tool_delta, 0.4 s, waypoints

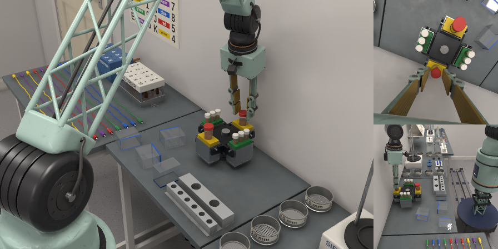R 197 753 1265, 10 99 12, -76 0 65, 43. Camera 913, 0 54 84, 100 -1 0

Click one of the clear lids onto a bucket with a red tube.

R525542469505512483500
